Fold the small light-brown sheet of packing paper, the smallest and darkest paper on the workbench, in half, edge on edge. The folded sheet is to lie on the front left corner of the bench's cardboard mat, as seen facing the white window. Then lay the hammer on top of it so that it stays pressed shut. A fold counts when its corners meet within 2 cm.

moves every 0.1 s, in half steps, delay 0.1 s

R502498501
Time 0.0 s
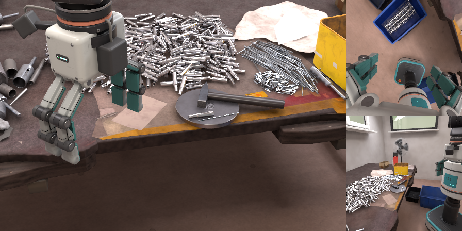C536 R476599375500600500554500584120e563463362

R503500506
R505504516
R506514538
R506524558
R507532577500498500500
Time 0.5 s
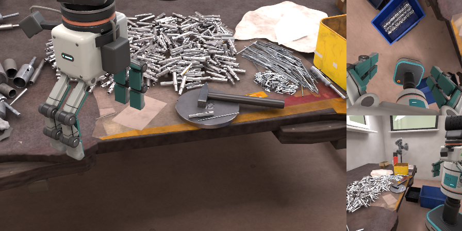C536 R476603383500600500554500584120e560464365

R508538587
R509540590
R509538590502498501500
R510538593
R510540593
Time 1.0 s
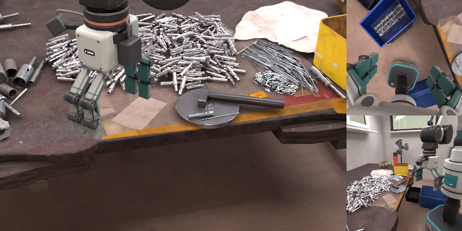C536 R478614406500600500552501586120e553470375

R508540592500498500500
R508540592
R510540593
R510540593503500499500
R509540590503498499500
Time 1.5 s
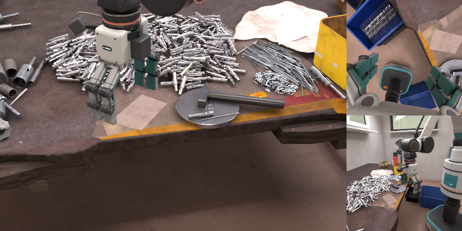C536 R480626432500600499551501586120e546480390

R507540589
R508538592
R508538592502498501500
R507540589
R508544585
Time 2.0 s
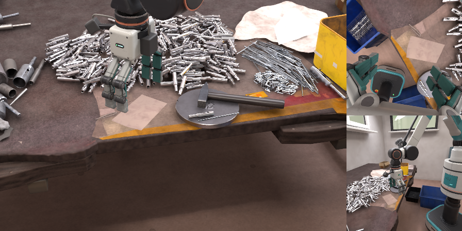C536 R482638457500600499549501587120e542492406

R507548573
R505552556
R505544537
R502530522
R501516510
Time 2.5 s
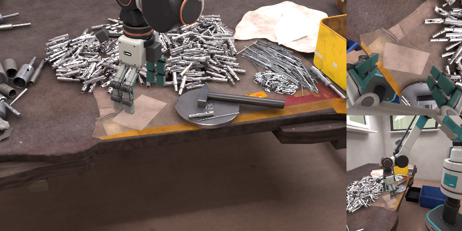C536 R483652474500600500549501587120e539508419

hold
hold
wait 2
R503496499
R501494498
R501494498
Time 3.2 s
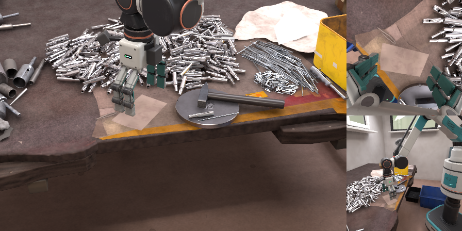C536 R483653474500600500549500587120e539508419

hold
hold
R499510497500498500500
R497522496
R497528496
R499528497
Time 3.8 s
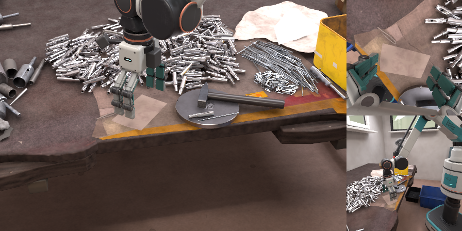C536 R482656474500600500548500588120e538512420

R499524497
R501518498
R501508498
hold
hold
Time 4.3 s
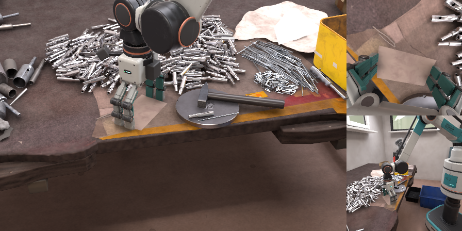C536 R482662473500600500548500587120e536515421

R502498501500500500490
R502500501500500500490
R501500498500500500490
R501506498500500500490
R500506500500500500490
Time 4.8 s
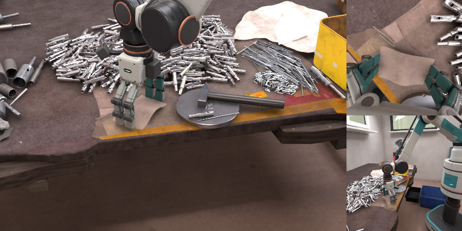C536 R482661473500600500548500587113e537515421

R500506500500500500490
R500506500500500500490
R500506500500500500490
R500506500500500500490
R501506498500500500490
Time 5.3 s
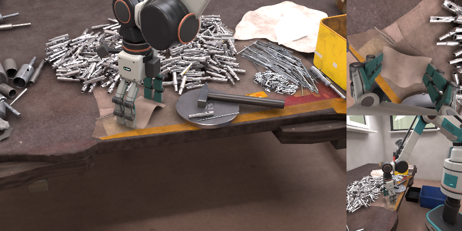C536 R482660474500600500549500587102e537514421

R501506498500500500490
R502506501500500500490
R502506501500500500490
R501504498500500500490
R501506498500498500490
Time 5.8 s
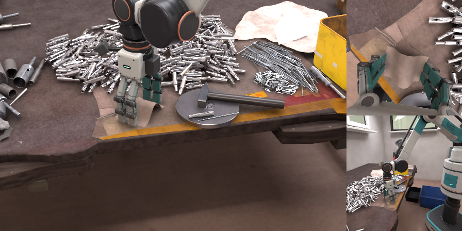C536 R482659474500600500549500587089e537513420

R503506499500498500490
R503504499500500500490
R501504498500500500490
hold
R500506500
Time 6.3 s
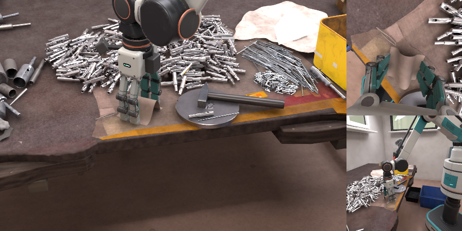C536 R482658473500600500548500588074e537513420

R502504501500500500496
hold
hold
R501496498
R501490498
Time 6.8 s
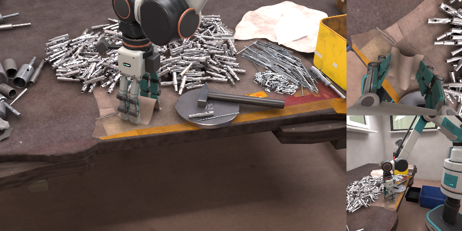C536 R482657474500600500548500588072e537512420

R501490498500500500497
R503492499500500500490
R503496499500500500505
R501498498500500500509
hold
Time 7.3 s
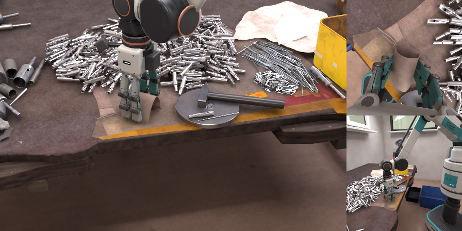C536 R482656474500600500548500588063e538511420

hold
hold
hold
R503496499500500500490
R503496499500500500490
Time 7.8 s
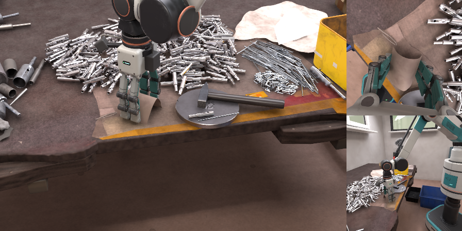C536 R482656473500600500548500588067e538511420

R500498500499500502490
R500498500501500503490
R503498499502500501490
R501496498500500500490
R501496498500500500490
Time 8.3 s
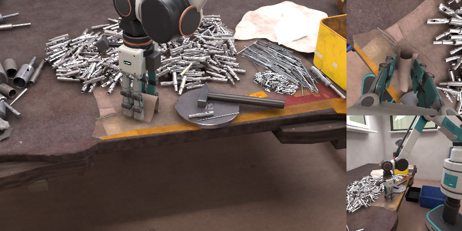C536 R482656474500600500548500588040e538511420

R501498498500500500490
R501498498500500500490
R500498500500500500490
R502498501500500500490
R503498499500500500490
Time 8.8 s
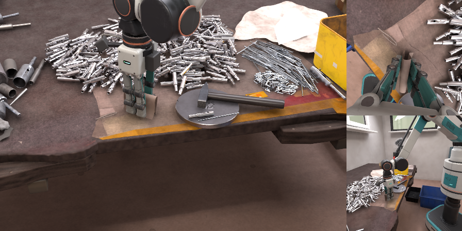C536 R482656474500600500548500588018e538511420

R501498498500500500492
R501498498500500500494
R501498498500500500495
R501496498500500500495
hold
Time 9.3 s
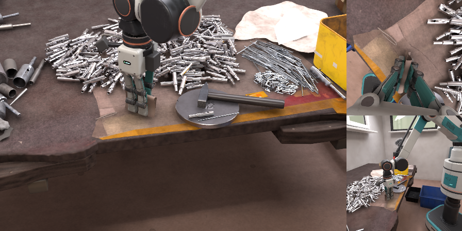C536 R482656473500600500548500588006e538511420

hold
hold
R502500501
hold
hold
hold
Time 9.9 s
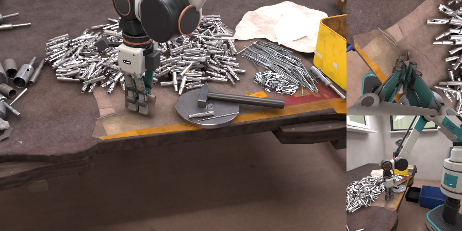C536 R482656474500600500548500588003e538511420

R503498499504502497500
R502496501507502495500
R503494502513504493500
R505490503518506489500
R508488502522508485500
R507490504526510482500
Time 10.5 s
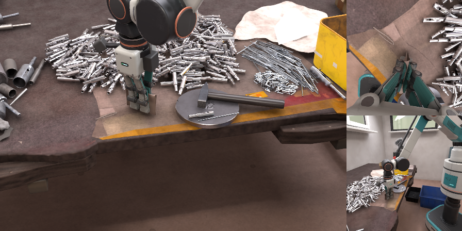C536 R483655474506599509551490586002e536510417

R506492506526510482500
R508496507527510481500
R509502505529508482500
R507506504528508483500
R507506504523508483500
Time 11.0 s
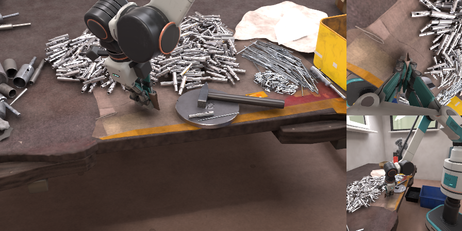C536 R485655476525591534553458573002e528514410

R507506504519508486500
R505504503515506490500
R503502502510502494500
hold
hold
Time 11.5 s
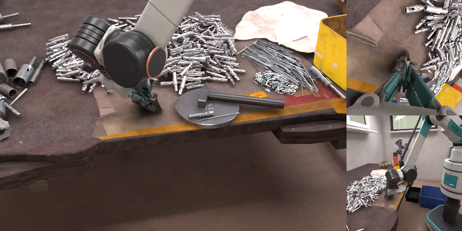C536 R486656477536582544552443564002e524520409

hold
hold
hold
R502498501
R503498502
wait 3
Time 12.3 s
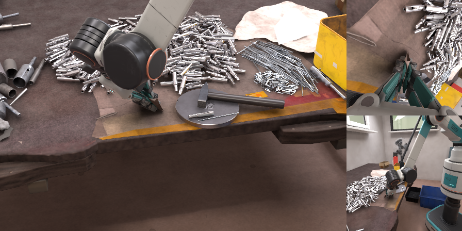C536 R486657477536582545552443563002e524520409

R509488508500502500540
R516482516500502500540
R515482518500500500540
R509486509500498500527
R497490496
R488492484
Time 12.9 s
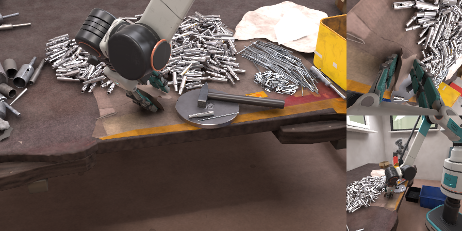C536 R489653480536582544552443563044e526517410

R481488476
R479482472
R478470469
R478460469
R485460478
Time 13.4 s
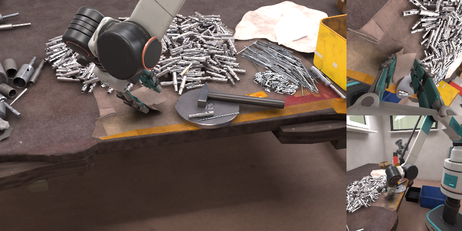C536 R483648473536582544552443563044e525513404

R494468490
R499482497
hold
hold
R508494502497498501500
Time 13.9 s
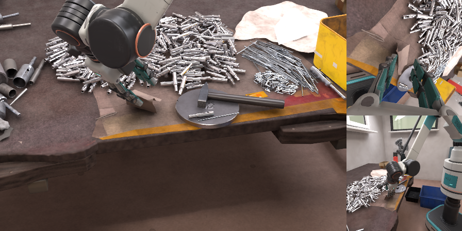C536 R481643471536582544552443563044e526510403

R516488504494494503500
R530480508487490507500
R545474509482484508500
R558480512478480511500
R566490517475478511500
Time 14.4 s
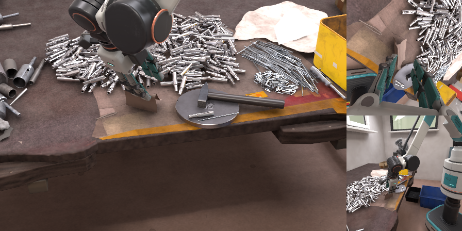C536 R487639472529587539549451572044e532502405

R570498519475478511500
R571500517475478511500
R572500515475476511500
R572502515475478511500
R572502515475478511500
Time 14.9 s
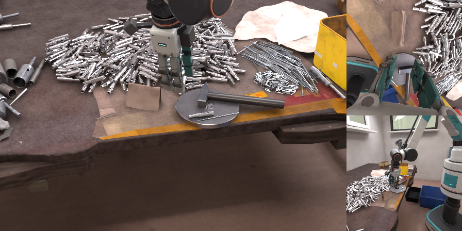C536 R506639477512597522534475591044e548492413

R572502515476478510500
R569510516479482509500
R563518515484486507500
R550516510491492504500
R531508506495496502500
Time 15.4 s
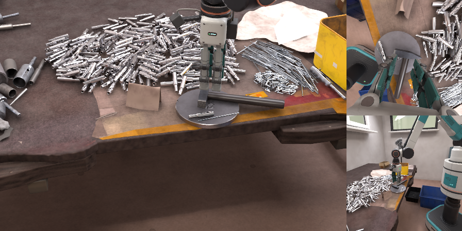C536 R527643482500600502517498598044e563493424

R513502501
hold
R501498498
hold
R499496497500500500512
R490494497
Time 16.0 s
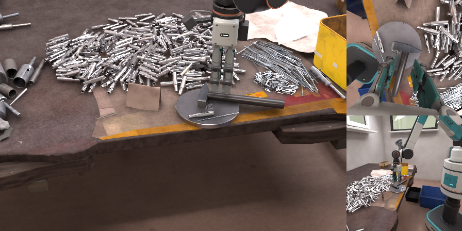C536 R529644483500600500516500599044e563493425

R476492498500502500500
R454486497500504500500
R433482497500506500500
R416482494500506500500
R406484496502506501500
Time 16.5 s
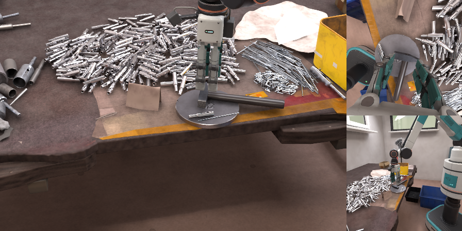C536 R519642482500600499519501598056e559493423

R403490496502504501500
R403498496
R411502496
R425502495
R447502496
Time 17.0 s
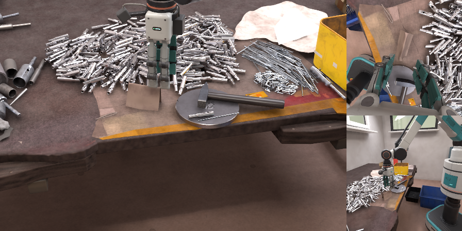C536 R491641481501600500522500598056e546501419

R469500499
R487498499
hold
hold
R503506499
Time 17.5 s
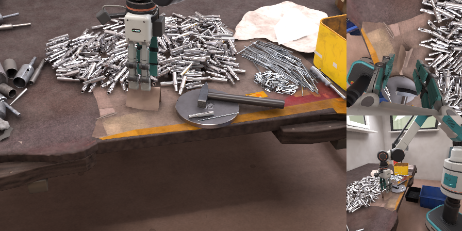C536 R485641481500600500522500598056e544502419

R501516498
R501528498
R501534498
R501530498
R501520498
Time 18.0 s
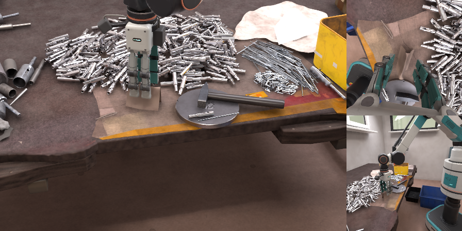C536 R485648481500600500522500598056e542508421

hold
hold
hold
R503498499
R503498499500500500460
R501496498500500500460
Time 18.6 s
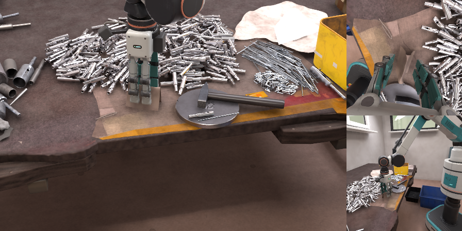C536 R485650481500600500522500598056e542509422

R501496498500500500460
R501496498500500500460
R500498500500500500470
hold
R501496498
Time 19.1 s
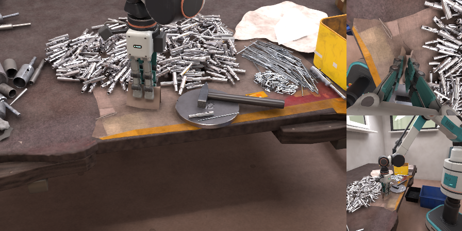C536 R485650481500600500522500598005e542509421

hold
hold
hold
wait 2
R501494498
hold
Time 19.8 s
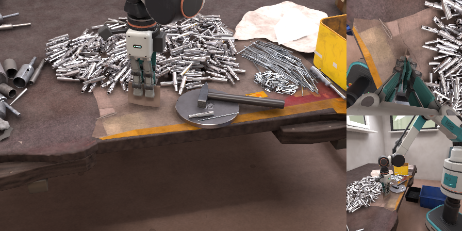C536 R485650481500600500522500598002e542508421

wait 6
R501496498
hold
R501496498
hold
hold
R501496498503502499500
R500496496508504498500
R500494491517506494500
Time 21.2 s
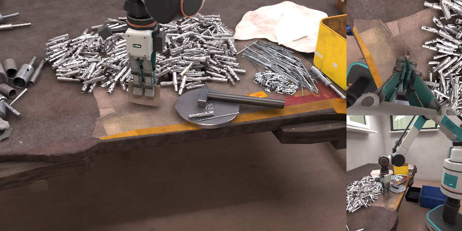C536 R485649481500600501523499597002e542508421

R500494488524508490500
R499494486526510490500
R499496486529512489500
R499498486532514488500
R497500485533514486500
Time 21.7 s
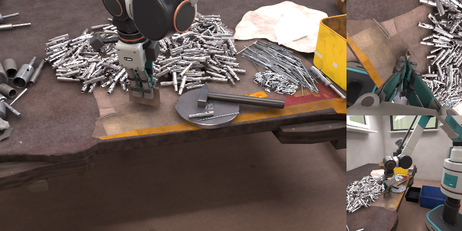C536 R484649478511596524530474592002e537505414

R496502486531512485500
R498504487530512487500
R498506487532512488500
R500506488532512488500
R499506490529512489500
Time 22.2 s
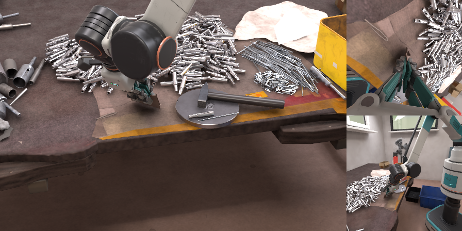C536 R483651474526583550535444575002e527511406

R498508492524510490500
R499506493518508492500
R500502496510506494500
R501500498504502497500
hold
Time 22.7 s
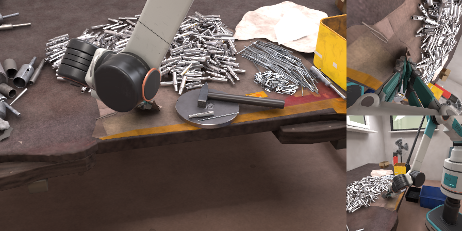C536 R483652472536571561536429561002e519520402

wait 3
R502498501
hold
R502498501
hold
hold
R509486509500500500540
R513478519500500500540
R512478516500500500540
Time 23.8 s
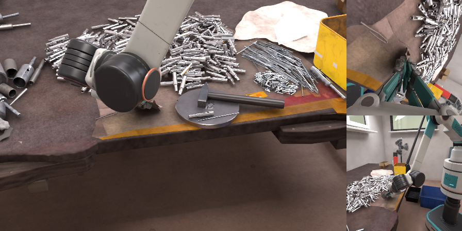C536 R484651474536571561536429561004e521519403

R507484508500500500533
R501494498
R495500488
R489502478
R485502473
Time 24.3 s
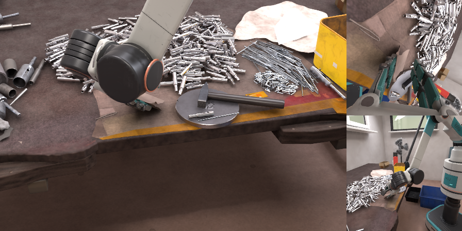C536 R484649474536571561536429561044e521518401

R484500471
R484500471
R482496467
R480492466
R486490472
